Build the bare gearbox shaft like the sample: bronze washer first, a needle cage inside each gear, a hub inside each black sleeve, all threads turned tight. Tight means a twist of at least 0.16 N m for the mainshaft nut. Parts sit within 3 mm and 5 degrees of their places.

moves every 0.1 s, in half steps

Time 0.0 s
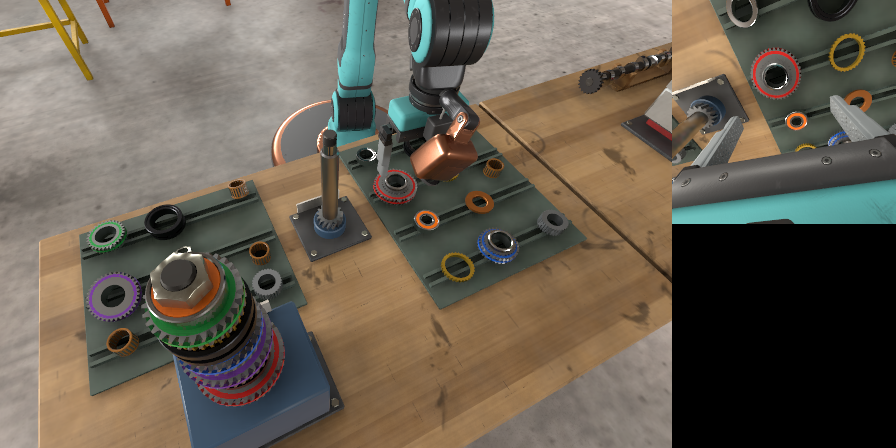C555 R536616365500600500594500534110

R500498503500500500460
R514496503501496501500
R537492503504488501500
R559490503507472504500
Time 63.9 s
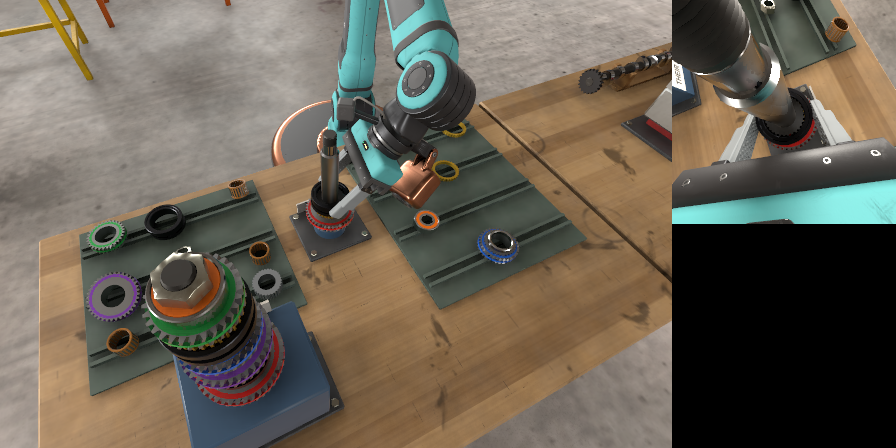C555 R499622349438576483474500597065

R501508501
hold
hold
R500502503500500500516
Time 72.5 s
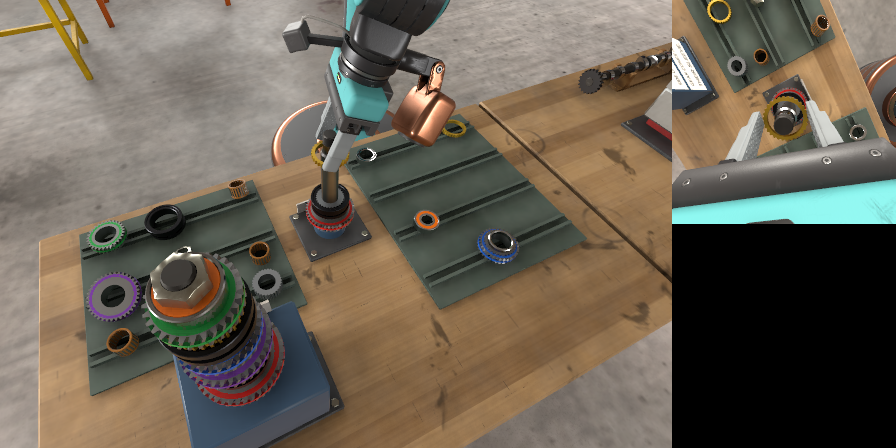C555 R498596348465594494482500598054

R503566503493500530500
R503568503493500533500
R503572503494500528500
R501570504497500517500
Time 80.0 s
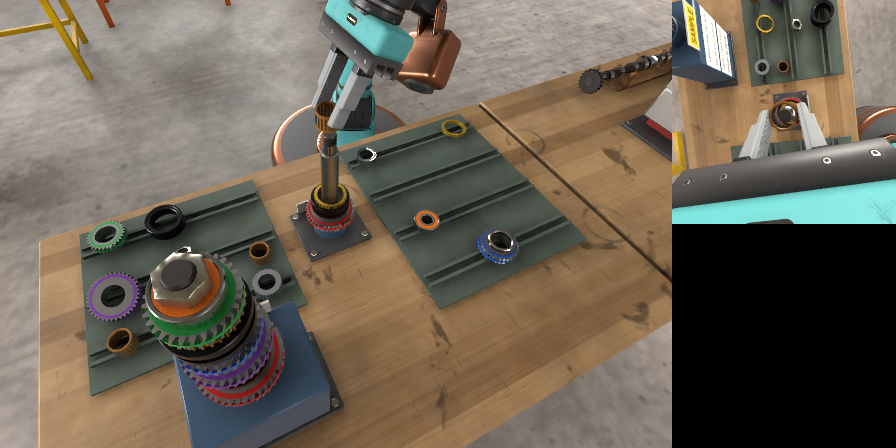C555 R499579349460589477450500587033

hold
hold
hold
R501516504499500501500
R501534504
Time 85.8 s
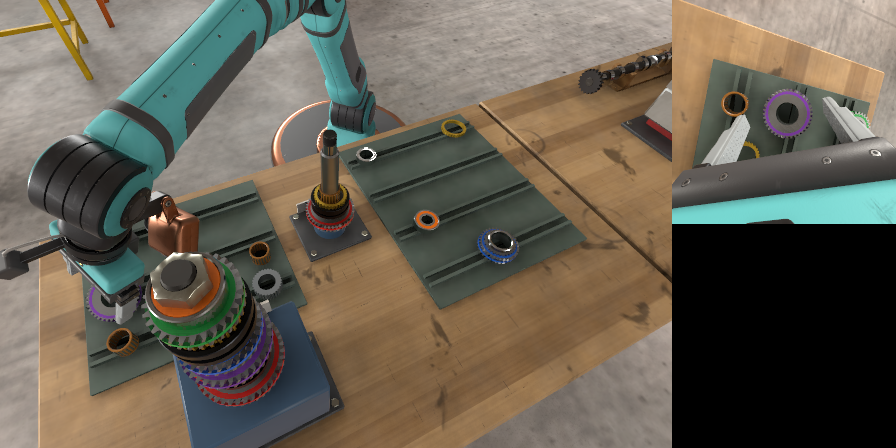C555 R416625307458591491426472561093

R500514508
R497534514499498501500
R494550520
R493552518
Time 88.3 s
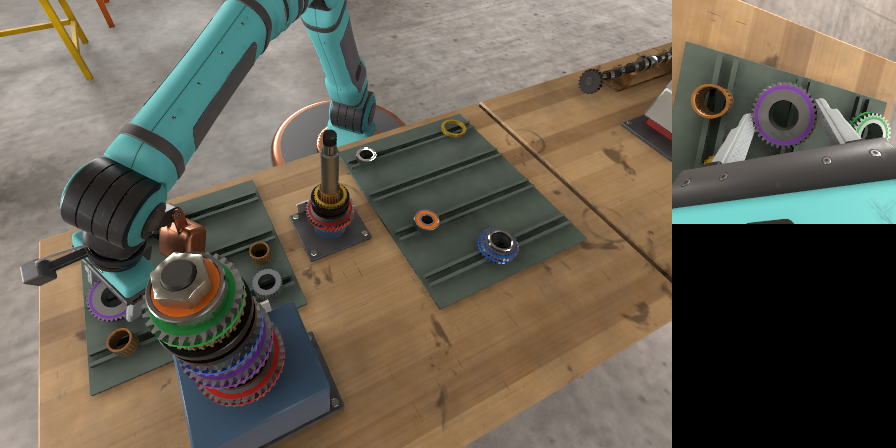C555 R414637310458590490425472560076

R513446501500500500492
R528412508497500500500
R548392520496498499500
R574382534493494499500
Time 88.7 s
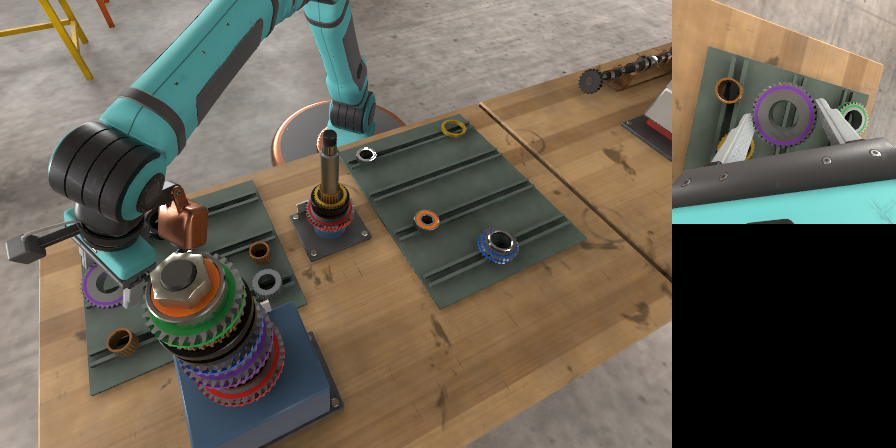C555 R420623311459590489425473560076

R592382546490490496500
R608390556489490494500
R615396561487488493500
R619404562486488492500
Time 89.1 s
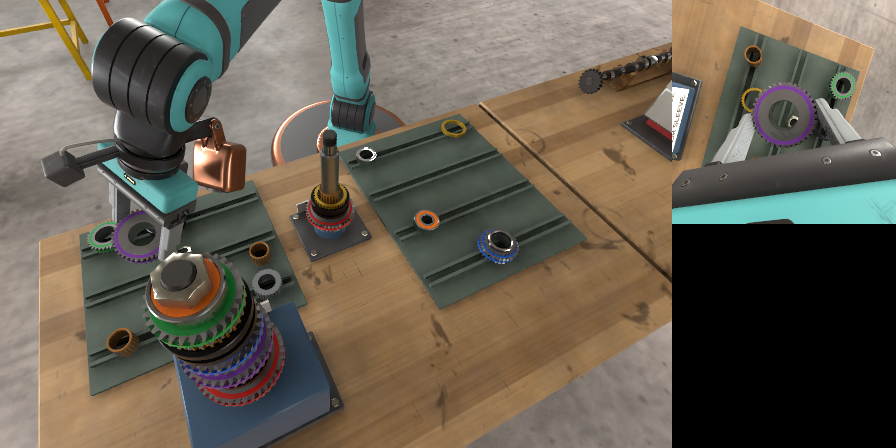C555 R438605320463591480420479556076

R622406562486486492500
R625410562486486492500
R627412562486486492500
R630418562484486490500
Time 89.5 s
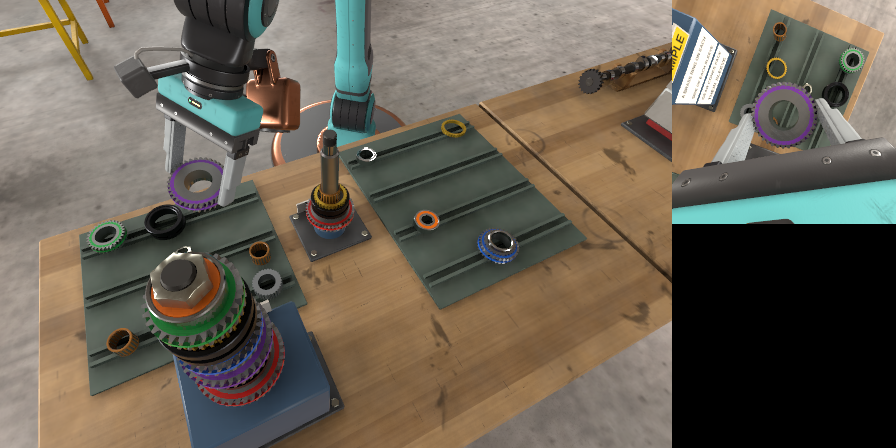C555 R460590331469590470415488551076

R633422562484486490500
R637430563486486492500
R639440562489488492500
R630460559490490493500
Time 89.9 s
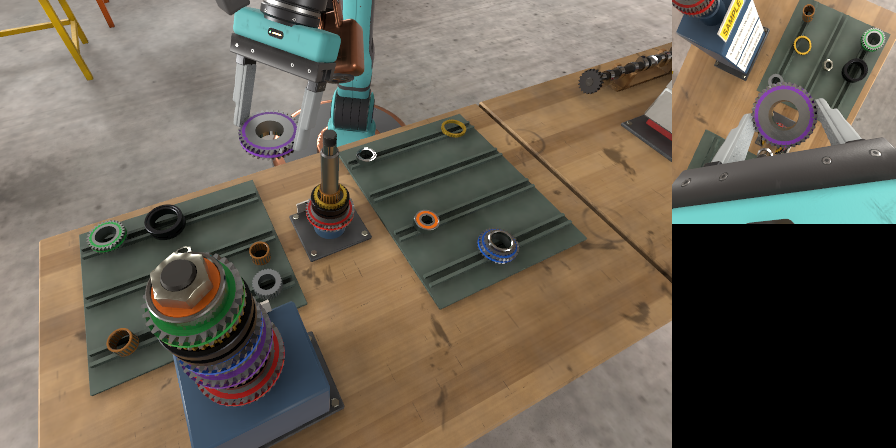C555 R480580340476589461411496546076

R616480553493492493500
R589496541496494496500
R564504530
R534504517
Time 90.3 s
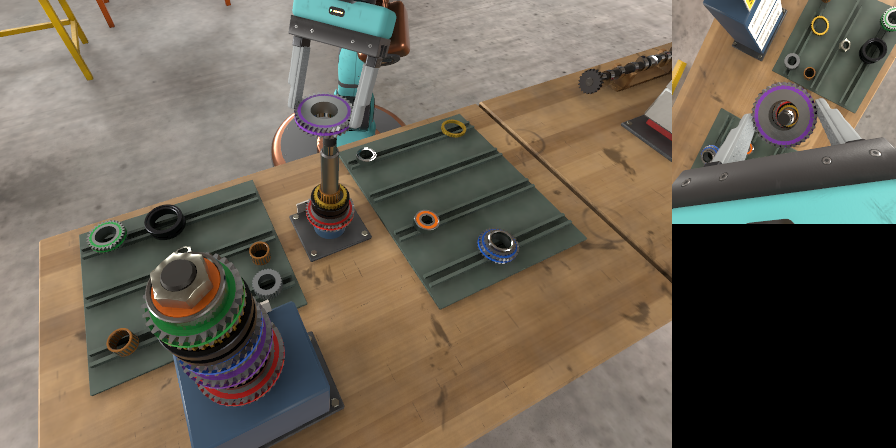C555 R498578348480588457409500542076

hold
hold
hold
hold
hold
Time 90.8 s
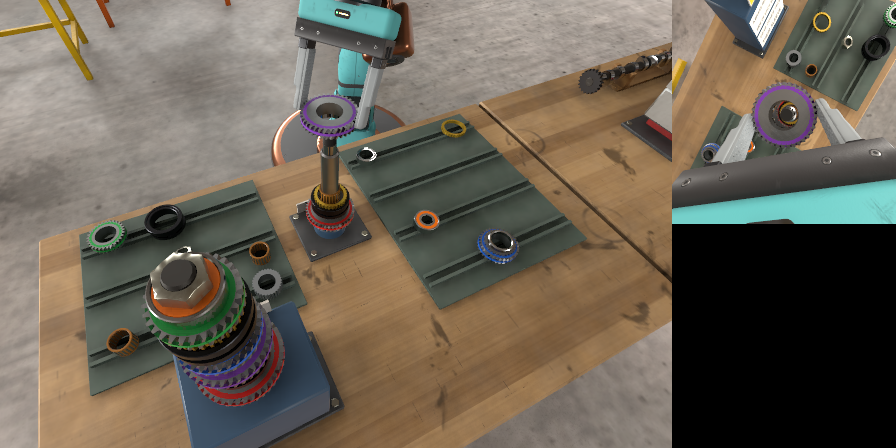C555 R499579348480588458409500542076

R501512504497500500500
R503532506
R503550506
R501558504
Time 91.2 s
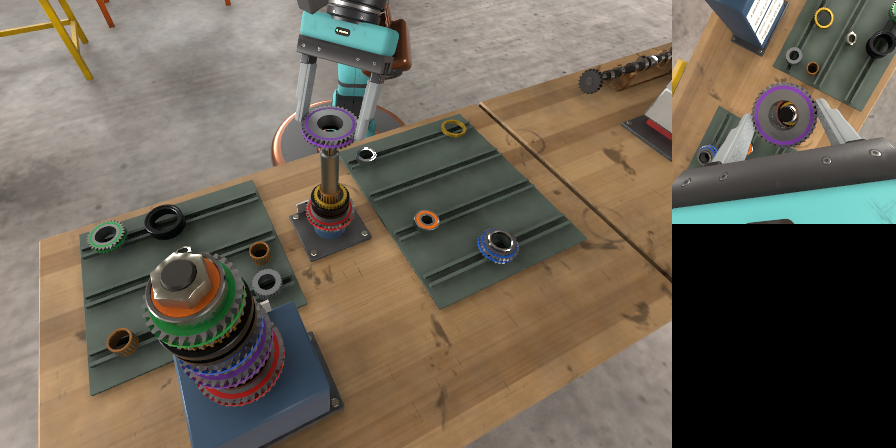C555 R499585348480588457409500542076

R501566504
R500574503
R501582504499500501500
R501588504
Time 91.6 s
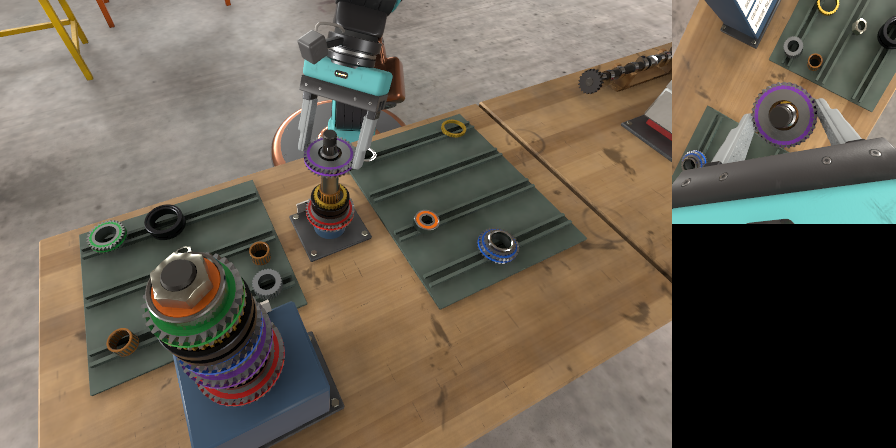C555 R499599348480588456409500542076

R501580504
R501566504497500500500
R500550503
R501540504
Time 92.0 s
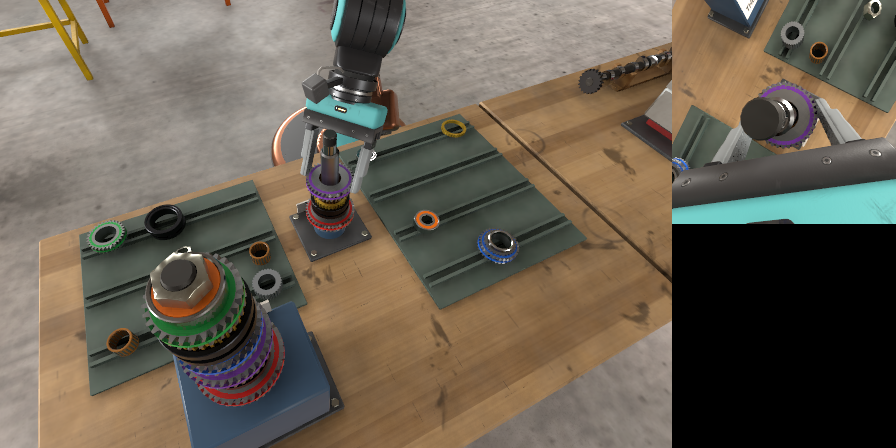C555 R499611348479587455409500542076

R500532503
R501526501
R500514503
hold
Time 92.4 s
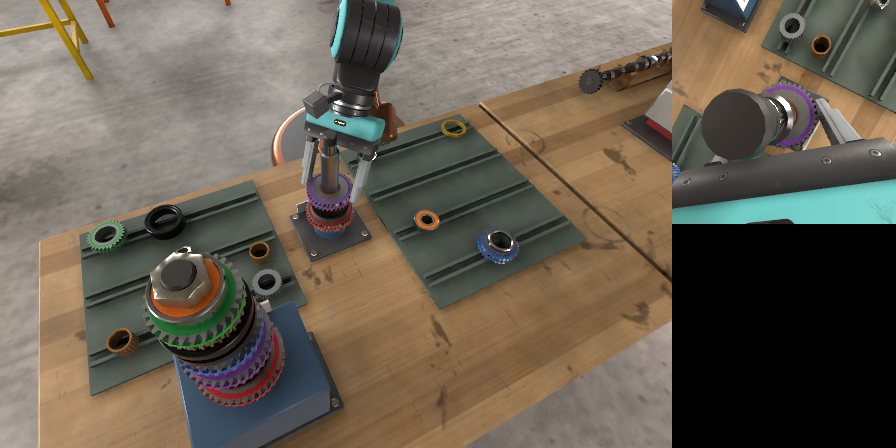C555 R499616348480587455409500542076

R501498504
hold
hold
R501500501500500500516
hold
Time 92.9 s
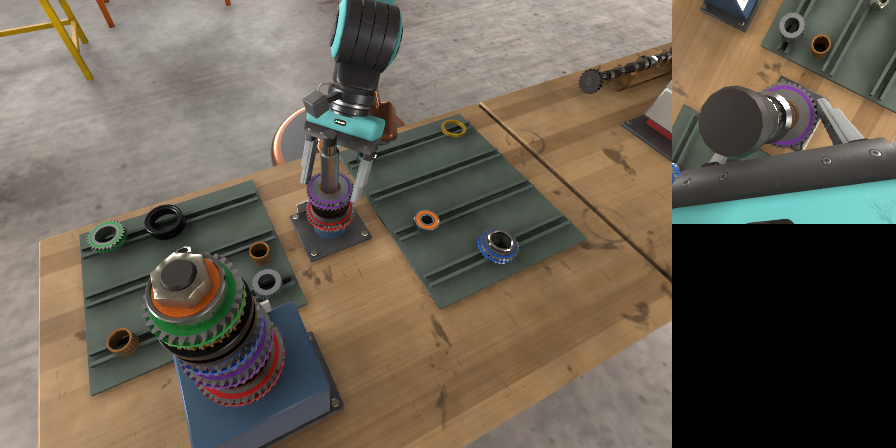C555 R499616349480587455409501542080

hold
hold
R506492514
R514482534
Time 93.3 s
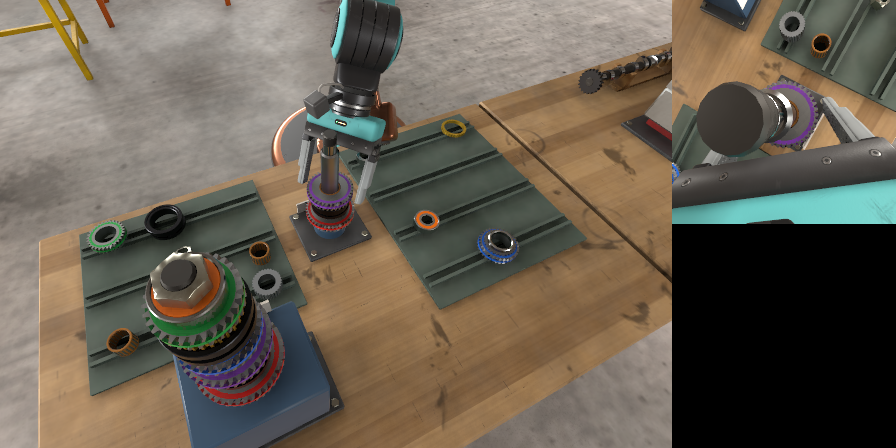C555 R499617349480587455409501542092

R526474565
R534472593
R543482616503500500492
R550500629504500499500
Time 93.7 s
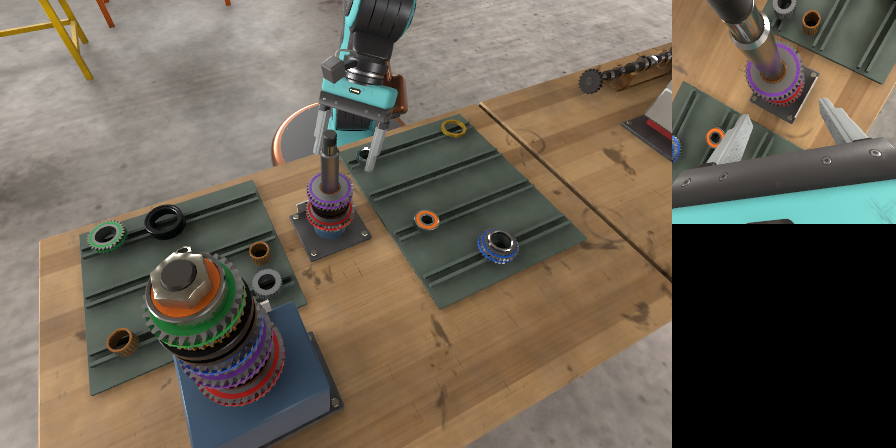C555 R506613365479587456409500542084

R554522633506500497492
R557540633506498497500
R551550616504498499492
R541552586504500499500
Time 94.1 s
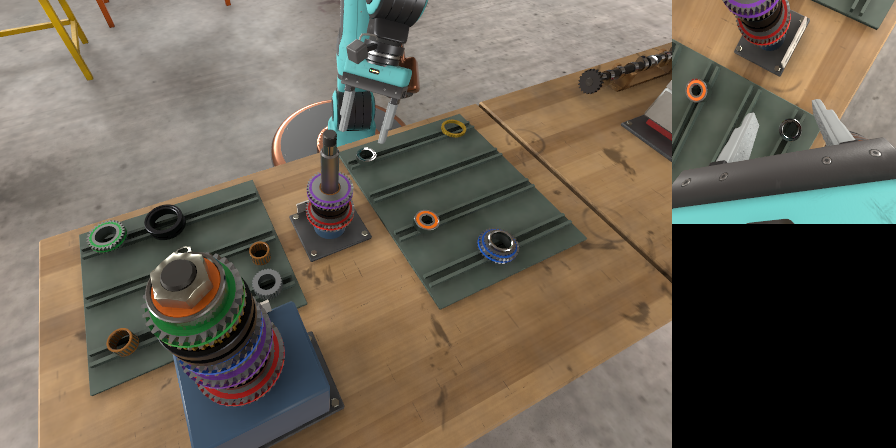C555 R514618385480588457409500542068

R527546552501500499492
R514534525
R504518513501500499500
R500506506
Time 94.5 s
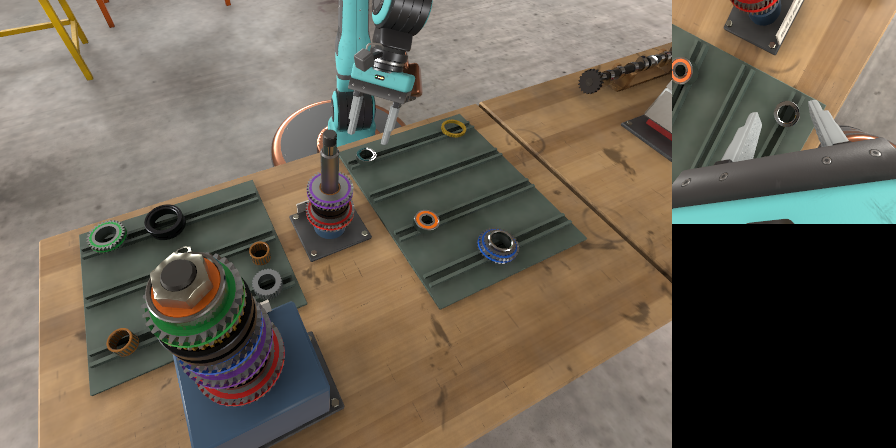C555 R518625391481589458409500542060

hold
hold
R500498503500500500497
hold
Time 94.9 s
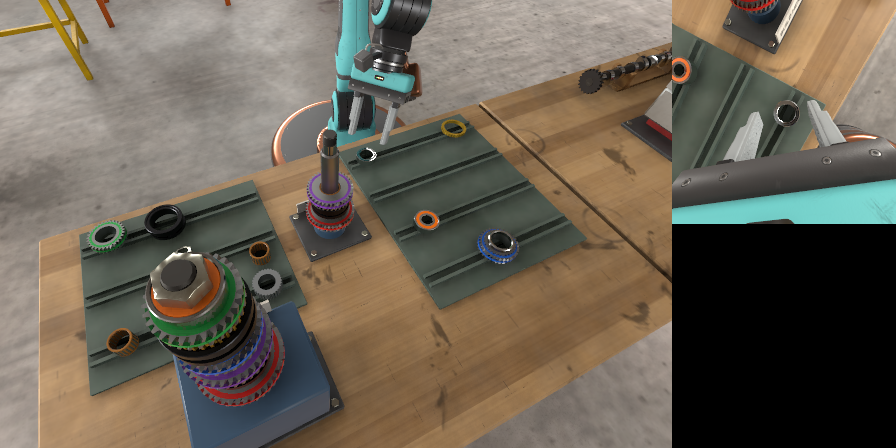C555 R518626392481589459409500542057

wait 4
R499498501
R497500500
hold
hold
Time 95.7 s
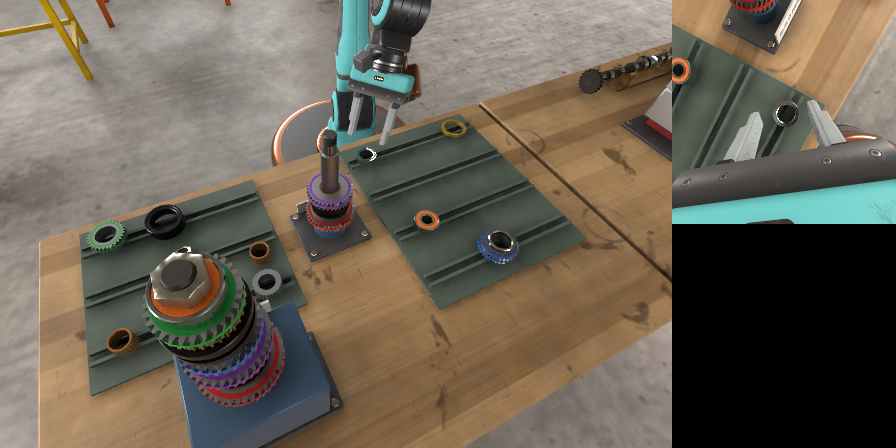C555 R518626391481589459409500542057

hold
R501518501
R503538500
R503556500
R501558501
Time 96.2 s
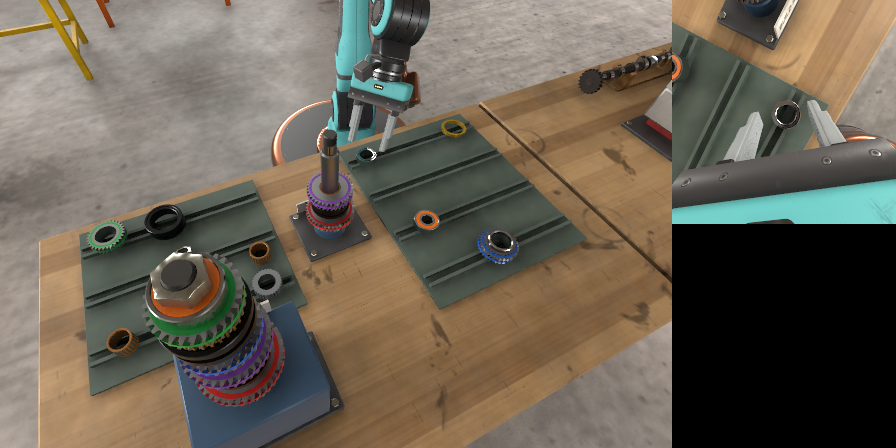C555 R518631391481589459409500542057

R501546501
R500532503
hold
hold
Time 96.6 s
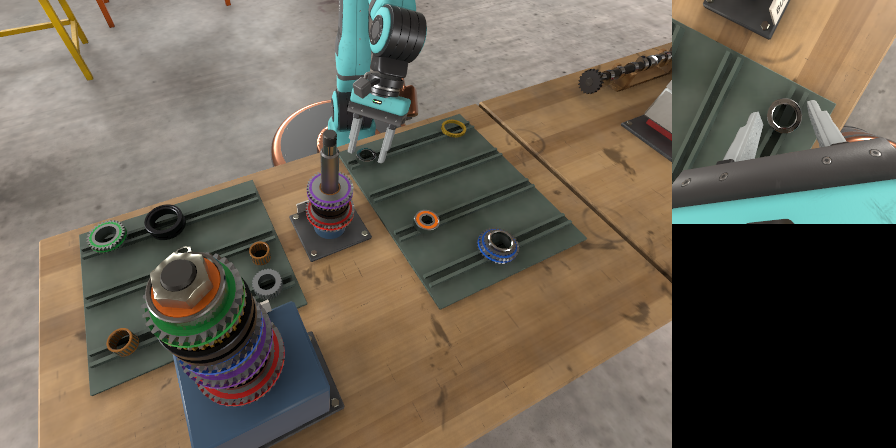C555 R518638391481589458409500542057

hold
hold
R501498501500500500492
hold
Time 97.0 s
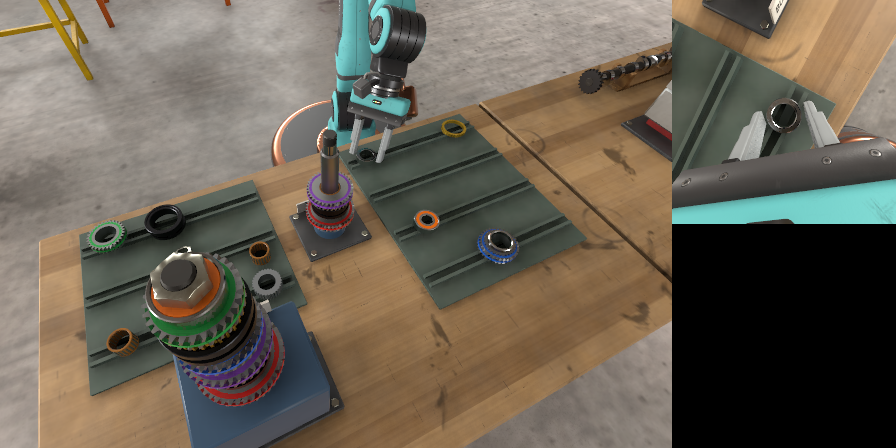C555 R518638391481589459409500542049

R499500501500500500492
R499498501
R499498501500500500492
hold
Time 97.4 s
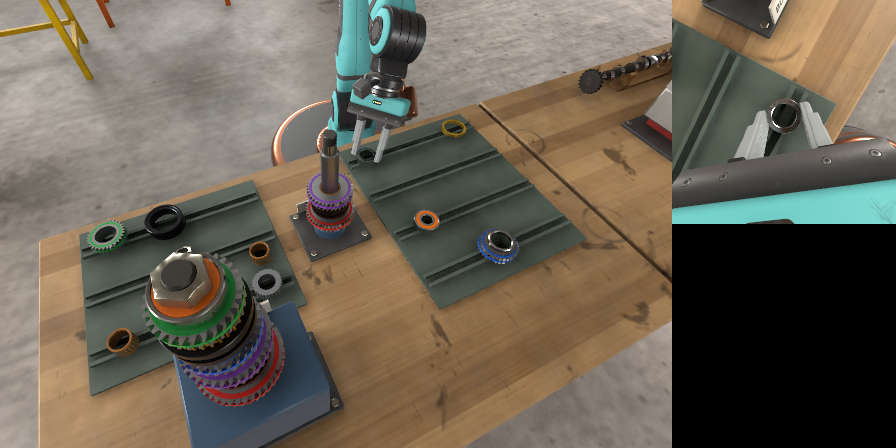C555 R518638391481589459409500542040

R500498503500500500492
hold
R499484501
R499460499
R496430490
R491404480500502500500
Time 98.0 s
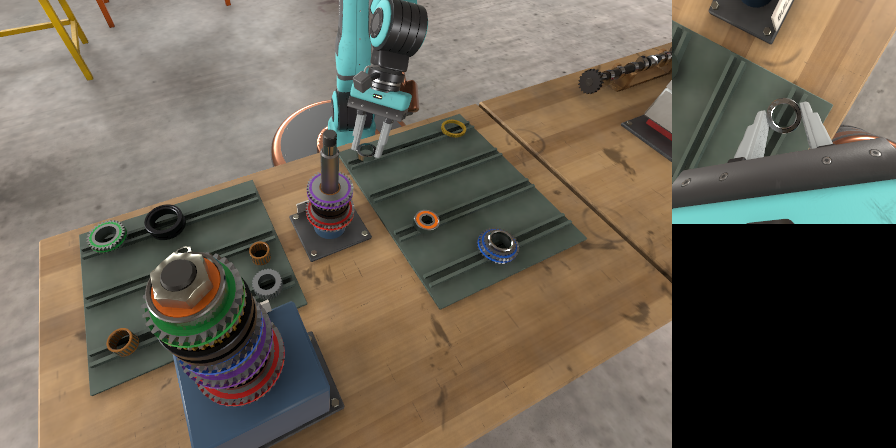C555 R518633391481589459409500542040

R484384465500504500500
R480374449
R476370439499506501500
R476370434
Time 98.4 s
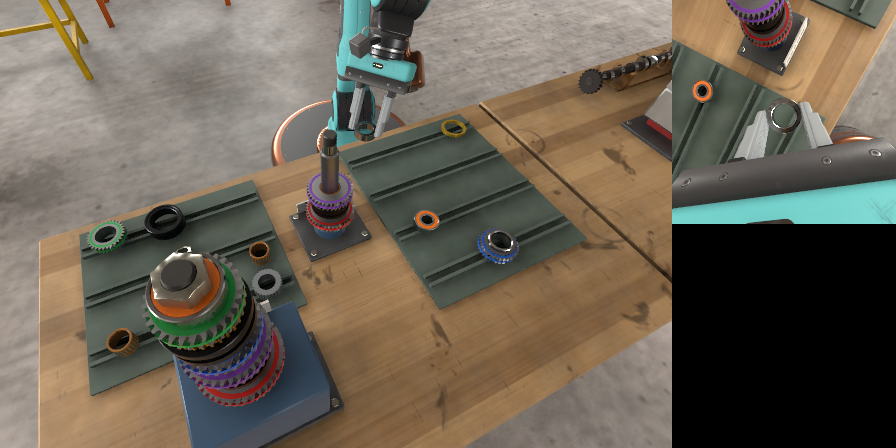C555 R515615384481589459410500544040

R472372429497506503500
R469376427497506500500
R462386417497506500500
R453400405497506500500
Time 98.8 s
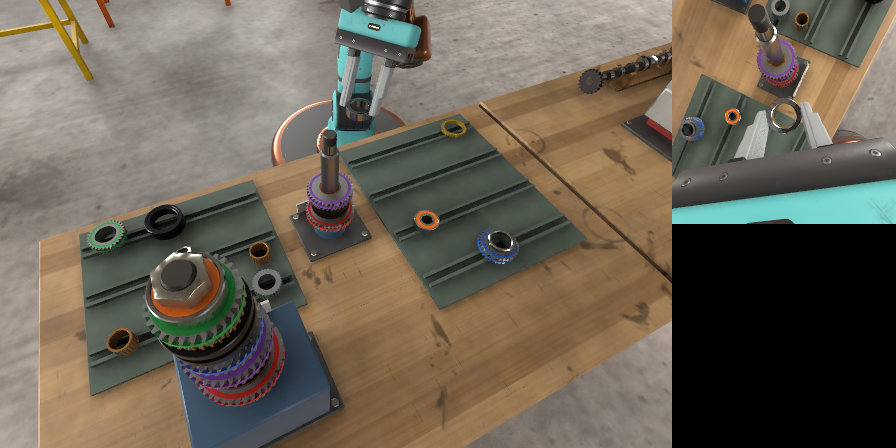C555 R510591370479589460412500547040

R450424400497506503500
R450450403
R459474419
R470490442
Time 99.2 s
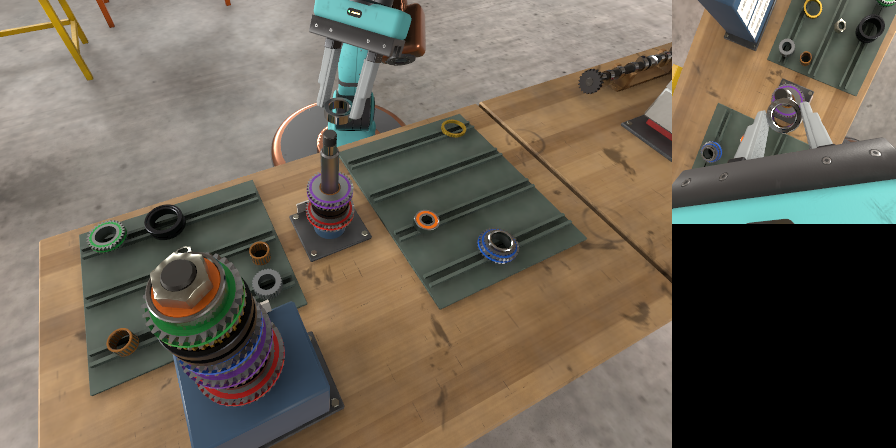C555 R501581353477589460413500549040

R483496466
hold
R499498499
R500498503
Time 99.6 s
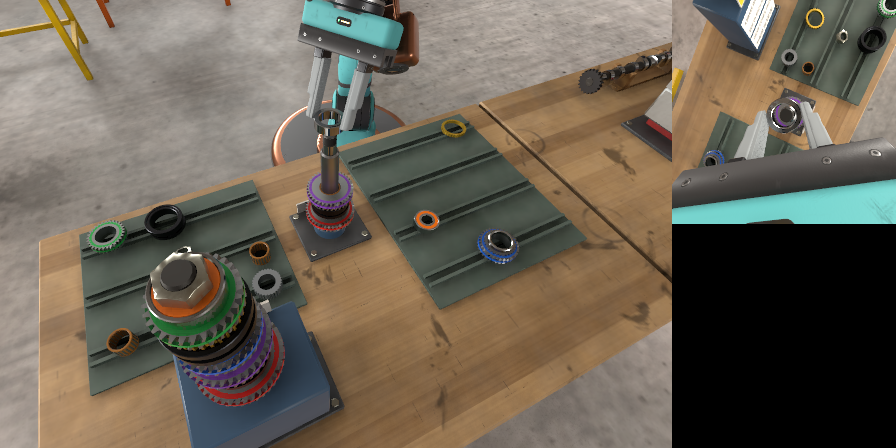C555 R499581348477588459413500549040

hold
hold
R503514503
R504530504501502499500
R503546506
